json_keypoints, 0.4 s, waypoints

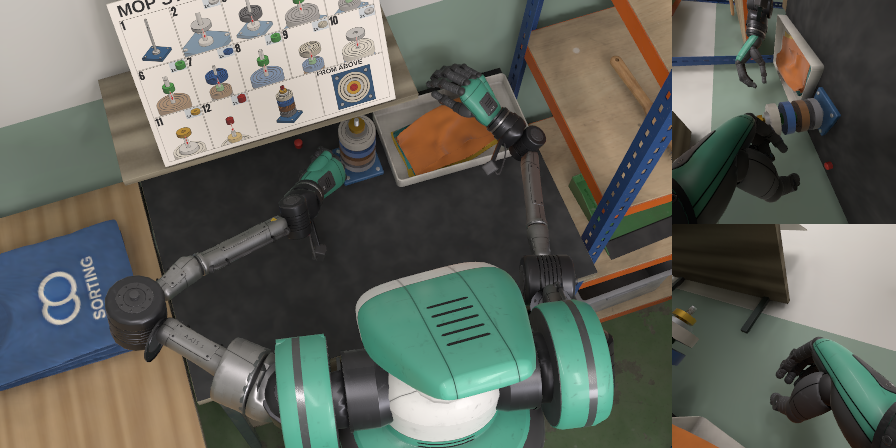R 710 -119 134, 62 71 -34, 27 21 94, 20, tips 15 29 124, 21 64 125, 4 65 125, -12 64 122, -28 67 109. L 554 150 144, 70 29 -65, -37 93 1, 19, tips 15 -23 125, 15 -71 125, 7 -43 74, -10 -40 66, -22 -39 60. Base. Camera -278 143 1709, 41 -1 -91, -12 -99 -4
{"right": {"points": [636.2, -204.4, 174.7, 704.6, -123.2, 115.3, 715.5, -114.7, 153.1], "thumb": [14.9, 29.2, 124.4], "index": [21.2, 64.1, 125.3], "middle": [4.1, 64.6, 125.1], "ring": [-12.2, 64.3, 121.6], "little": [-27.7, 67.2, 109.2]}, "left": {"points": [469.2, 115.6, 221.8, 546.4, 168.3, 144.0, 561.0, 132.1, 143.7], "thumb": [15.3, -23.0, 124.8], "index": [15.0, -70.9, 125.4], "middle": [6.5, -43.2, 74.2], "ring": [-10.2, -40.4, 66.0], "little": [-21.6, -38.9, 59.6]}, "base": [0.0, 0.0, 0.000]}

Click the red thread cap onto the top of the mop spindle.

{"right": {"points": [636.2, -204.6, 174.6, 704.7, -123.4, 115.2, 715.6, -114.9, 152.9], "thumb": [14.9, 29.1, 124.8], "index": [21.3, 64.3, 125.3], "middle": [4.1, 64.7, 125.1], "ring": [-12.2, 64.5, 121.7], "little": [-27.7, 67.1, 109.2]}, "left": {"points": [499.8, 141.5, 185.8, 576.8, 194.5, 108.0, 591.5, 158.0, 107.7], "thumb": [15.4, -22.7, 124.8], "index": [15.5, -71.2, 125.7], "middle": [6.5, -43.2, 74.3], "ring": [-10.3, -40.4, 66.2], "little": [-21.2, -38.5, 59.6]}, "base": [0.1, 0.0, 0.000]}
